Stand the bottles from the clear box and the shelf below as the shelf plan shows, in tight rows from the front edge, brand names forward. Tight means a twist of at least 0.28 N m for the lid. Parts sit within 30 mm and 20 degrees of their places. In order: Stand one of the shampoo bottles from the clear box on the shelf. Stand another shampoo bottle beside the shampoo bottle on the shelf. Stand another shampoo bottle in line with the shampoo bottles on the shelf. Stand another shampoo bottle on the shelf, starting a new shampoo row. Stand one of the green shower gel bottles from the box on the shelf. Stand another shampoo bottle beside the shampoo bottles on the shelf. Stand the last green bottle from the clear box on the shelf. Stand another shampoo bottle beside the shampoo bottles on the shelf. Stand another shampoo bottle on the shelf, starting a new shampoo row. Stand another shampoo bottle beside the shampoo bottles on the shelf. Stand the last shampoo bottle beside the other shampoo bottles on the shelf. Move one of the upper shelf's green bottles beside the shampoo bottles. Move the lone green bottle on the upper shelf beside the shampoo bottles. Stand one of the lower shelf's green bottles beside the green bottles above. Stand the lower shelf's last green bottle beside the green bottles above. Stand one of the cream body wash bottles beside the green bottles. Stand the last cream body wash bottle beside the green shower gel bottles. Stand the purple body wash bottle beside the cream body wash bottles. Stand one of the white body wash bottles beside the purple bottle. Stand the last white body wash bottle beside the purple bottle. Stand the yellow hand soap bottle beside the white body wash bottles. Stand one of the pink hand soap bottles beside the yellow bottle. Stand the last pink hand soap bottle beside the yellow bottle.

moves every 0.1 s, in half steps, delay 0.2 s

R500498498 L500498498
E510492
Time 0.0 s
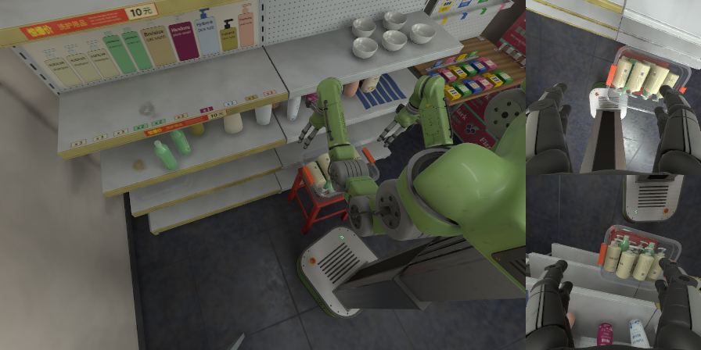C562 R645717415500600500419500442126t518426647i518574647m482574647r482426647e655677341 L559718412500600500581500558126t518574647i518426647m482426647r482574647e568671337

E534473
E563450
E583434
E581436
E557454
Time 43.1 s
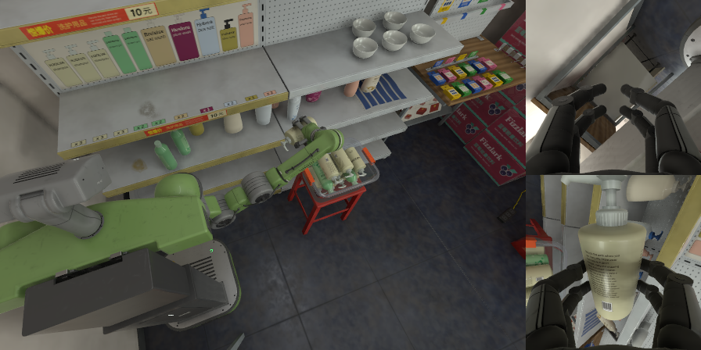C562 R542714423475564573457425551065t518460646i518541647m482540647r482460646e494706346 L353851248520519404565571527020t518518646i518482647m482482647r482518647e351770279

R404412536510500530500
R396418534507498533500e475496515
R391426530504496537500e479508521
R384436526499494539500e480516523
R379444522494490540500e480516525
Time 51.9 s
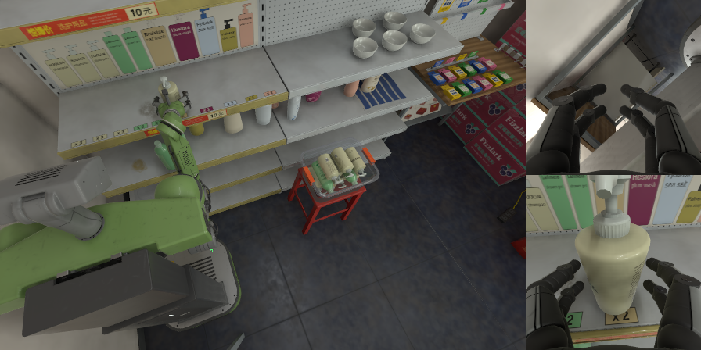C562 R408691437481538591598501520094t518445646i518555647m482555647r482445646e432734345 L353851248520519404565571527020t518518646i518482647m482482647r482518647e352770278

R494498500501554498500
R494498500500558500500
R494500498500558500500
R494498498502552499500
R496498499502542499500
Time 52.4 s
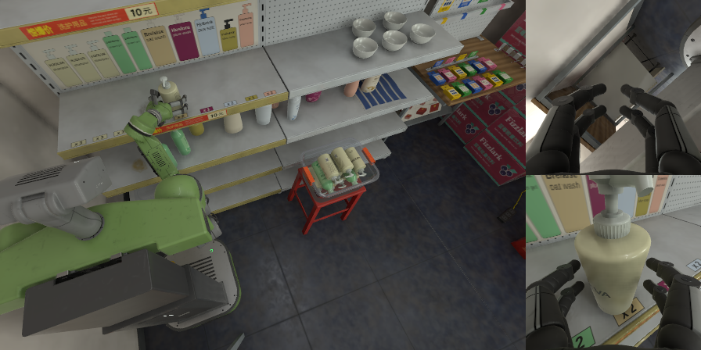C562 R408691438525538589596500473094t518445646i518555647m482555647r482445646e418730348 L353851248520519404565571527020t518518646i518482647m482482647r482518647e352770278

R500498500500524500500
R502498499500508500500
hold
hold
R502498499500500500500
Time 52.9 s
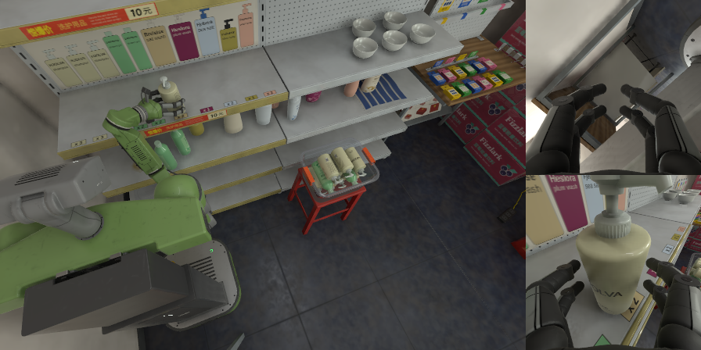C562 R408691438546538580587500450094t518445646i518555647m482555647r482445646e412727351 L352852248520519404565571527020t518518646i518482647m482482647r482518647e352770278

hold
Rt500507500i500496500m500495500r500506500
hold
Ri500496500
Rt500501500i500496500m500495500r500506500
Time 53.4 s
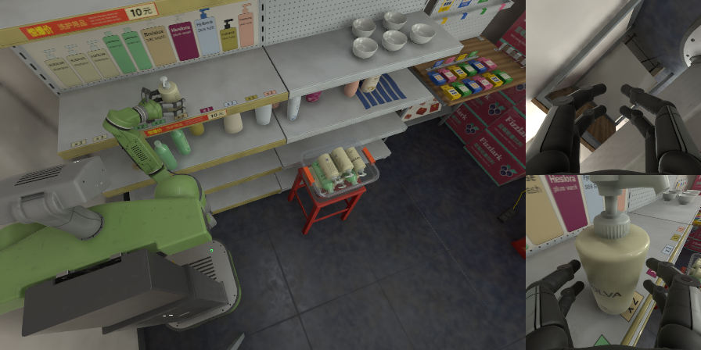C562 R408691438546538580587500450088t518449647i518553647m482553647r482448646e412727351 L353851248520519404565571527020t518518646i518482647m482482647r482518647e352770278

Ri500496500m500495500r500505500
Rt500501500i500495500m500495500r500505500
Rt500502500i500495500m500495500r500505500
Rt500503500i500495500m500495500r500505500
Rt500503500i500495500m500495500r500505500
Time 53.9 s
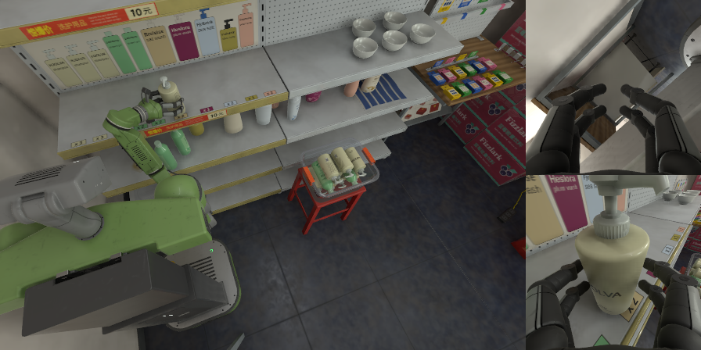C562 R408691438546538580587500450079t518452647i518547647m482546647r482455646e412727351 L353851248520519404565571527020t518518646i518482647m482482647r482518647e352770278

Rt500503500i500495500m500495500r500501500
Rt500504500i500495500m500500499
Rt500505500i500500499m500501500
Rt500505500i500501500m500501500
Ri500494500m500494500r500506500
Rt500512498i500478497m500479497r500520497
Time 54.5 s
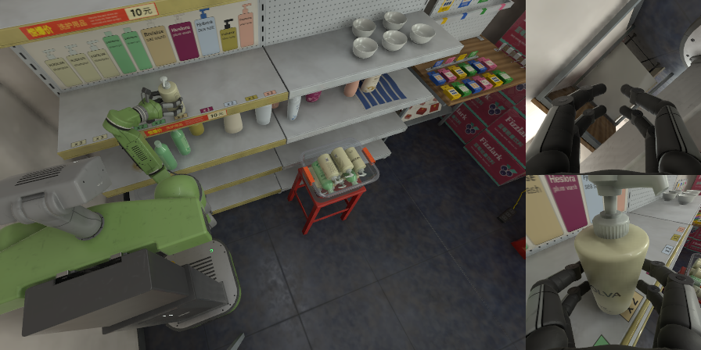C562 R408691438546538580587500450068t518459647i518543647m482543647r482458646e412727351 L353851248520519404565571527020t518518646i518482647m482482647r482518647e352770278

Rt500522495i500464491m500465492r500533492
Rt500525494i500461489m500463490r500537490
Ri500463489
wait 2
R499488496
R497476495
R479458494501494502500
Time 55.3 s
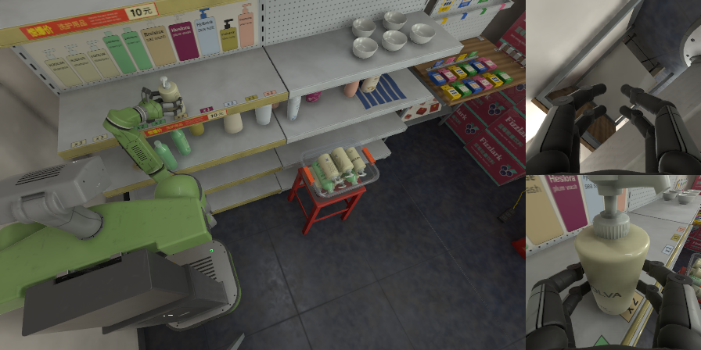C562 R408691438546538580587500450064t518460646i518540646m482540646r482460646e412726351 L353851248520519404565571527020t518518646i518482647m482482647r482518647e352770278

R455450491499486504500
R420452482496476501500
R392462476493470496500
R378480461493468489500
R378494447496470486500
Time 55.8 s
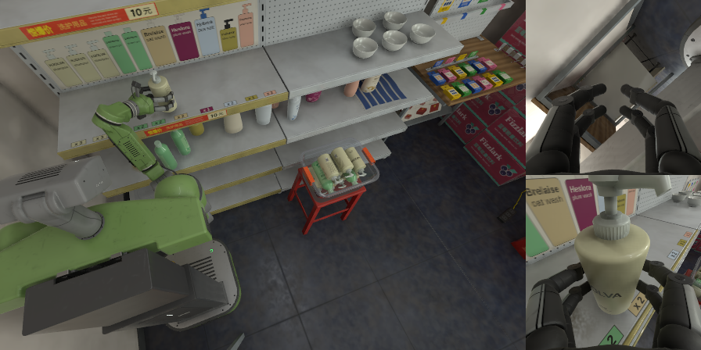C562 R395681436536540584592499461064t518460646i518540646m482540646r482460646e404718352 L353851248520519404565571527020t518518646i518482647m482482647r482518647e352770278

R383498431503472490500
R393498424506476500500
R411504429507480511500
R431510444506482516500
R462510468
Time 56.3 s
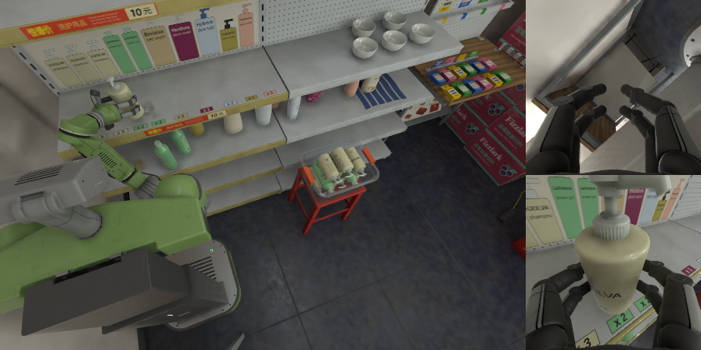C562 R364680421517538591599493484064t518460646i518540646m482540646r482460646e395717341 L352852248520519404565571527020t518518646i518482647m482482647r482518647e352770278

R489502488501496504500
hold
hold
hold
hold
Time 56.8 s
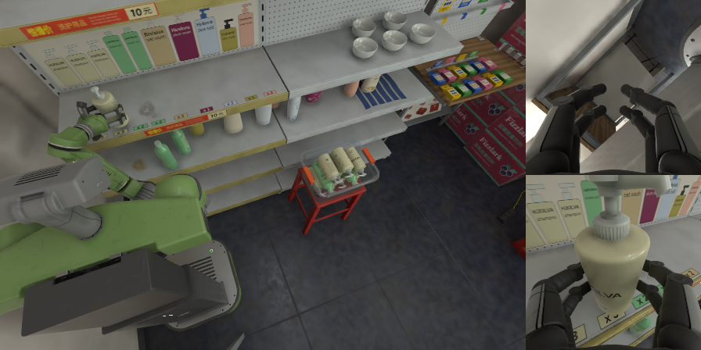C562 R356682416509538592600499491064t518460646i518540646m482540646r482460646e395719339 L352851248520519404565571527020t518518646i518482647m482482647r482518647e352770278

R507496498
hold
hold
hold
R499506510
R494514525501500502500
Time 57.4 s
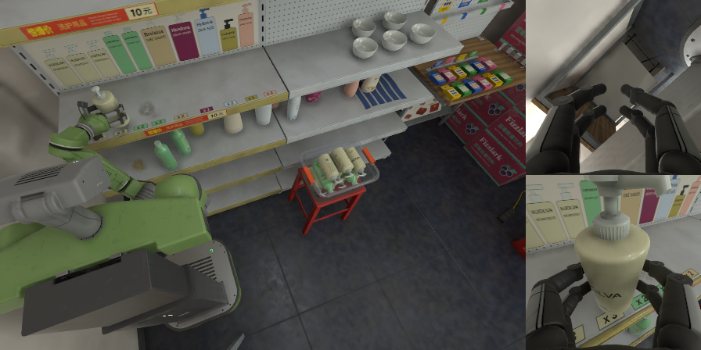C562 R357682416509538592600499491064t518460646i518540646m482540646r482460646e395719339 L352852248520519404565571527020t518518646i518482647m482482647r482518647e352770278

R489522538
R487522542
R488518540
R490512534
R493510525500500500500
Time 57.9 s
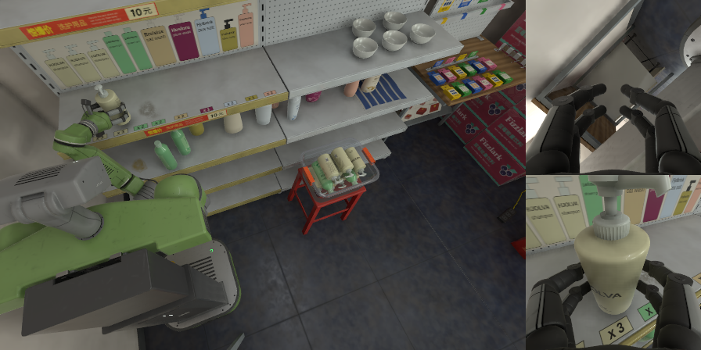C562 R354687424509537592600500491064t518460646i518540646m482540646r482460646e395720343 L352852248520519404565571527020t518518646i518482647m482482647r482518647e352770278

R495506517
R498506508
R502506501
hold
hold
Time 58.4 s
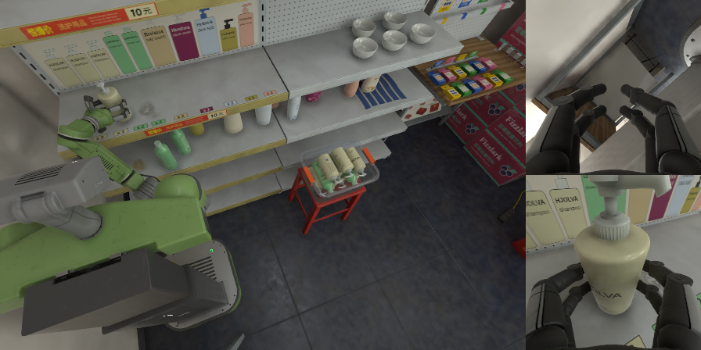C562 R351691430509538592600500491064t518460646i518540646m482540646r482460646e395721345 L352852248520519404565571527020t518518646i518482647m482482647r482518647e352770278

hold
hold
R502496499
hold
hold
hold
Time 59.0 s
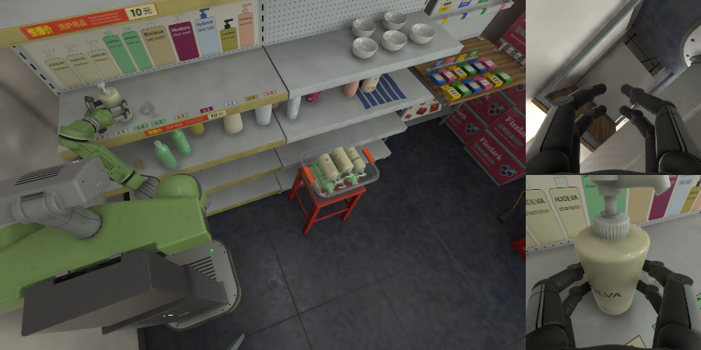C562 R352691430509538592600500491064t518460646i518540646m482540646r482460646e394721345 L352852248520519404565571527020t518518646i518482647m482482647r482518647e352770278

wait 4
R502498499t500517497i500473495m500474495r500526495
Rt500505499i500492499m500492499r500508499
Rt500499500i500501500m500501500r500499500
Rt500499500i500501500m500501500r500499500
R503498497t500499500i500502500m500502500r500499500
Rt500498500i500502500m500502500r500498500
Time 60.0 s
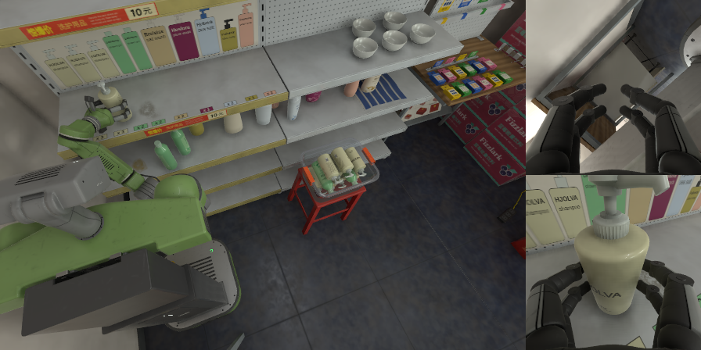C562 R352691430509538592600500491068t518458646i518542647m482542646r482458646e394721345 L352852248520519404565571527020t518518646i518482647m482482647r482518647e352770278

Rt500494500i500506500m500506500r500495500
Rt500489500i500511500m500511500r500489500
Rt500489500i500511500m500511500r500489500
hold
Rt500498500r500497500
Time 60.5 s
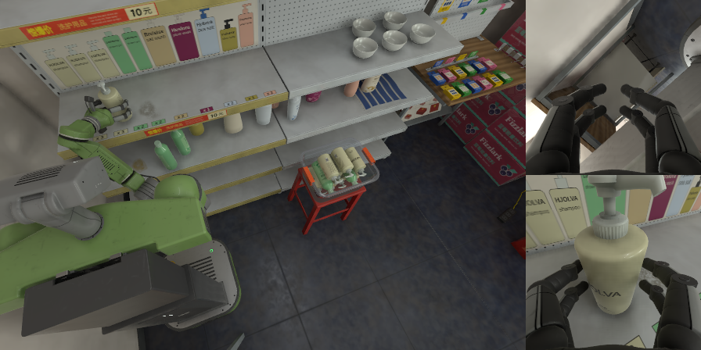C562 R352691430509538592600500491089t518447646i518552647m482552647r482448646e395721345 L352852248520519404565571527020t518518646i518482647m482482647r482518647e352770278

hold
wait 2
R502500499500496500500
R504502499499484502500
R507502498499468502500
R511502499500454500500
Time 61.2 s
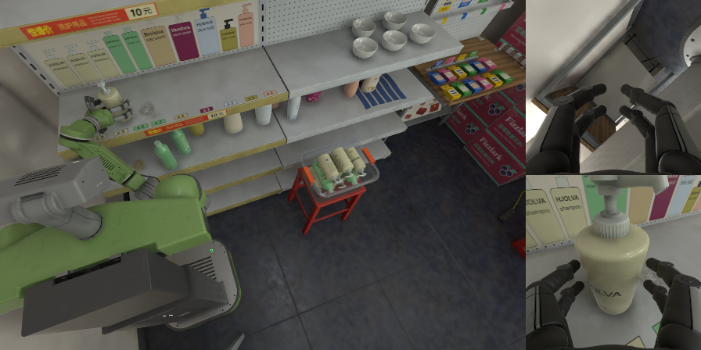C562 R351691430504538593600500495094t518445646i518555647m482555646r482445646e396722345 L352852248520519404565571527020t518518646i518482647m482482647r482518647e352770278

R513502500500446500500
R510500501500444500500
R508500500500444500500
R508500500500448500500
R508500502500450500500
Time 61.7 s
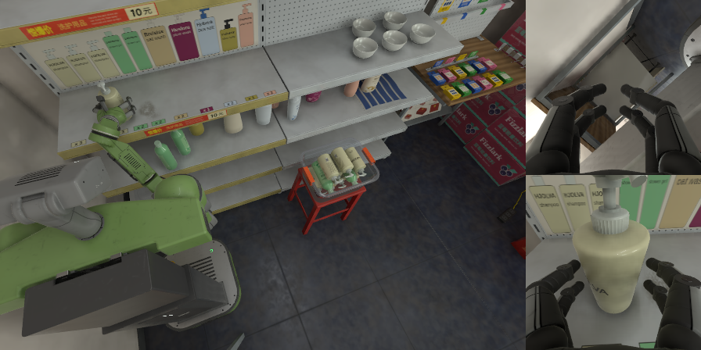C562 R352692430462538585591500541094t518445646i518555647m482555646r482445646e411729346 L353851248520519404565571527020t518518646i518482647m482482647r482518647e352770278

R508498502500452500500
R506500502500454500500
R506500502499454502500
R503498503499454502500
R503498503500454500500
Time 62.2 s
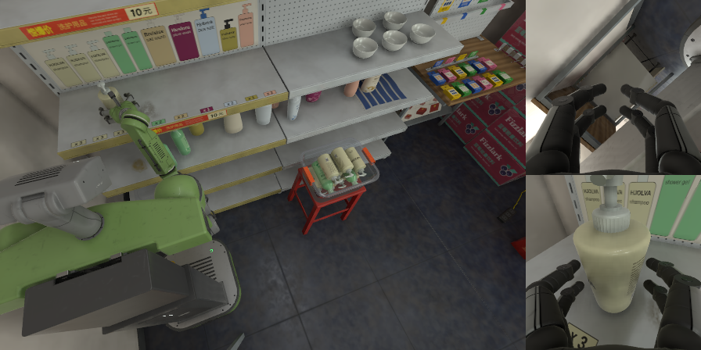C562 R353692430431538562566500575094t518445646i518555647m482555646r482445646e421729352 L353851248520519404565571527020t518518646i518482647m482482647r482518647e352770278

R503500503498454499500
R503500503498458499500
R504498501499466502500
R502498499499480502500
hold
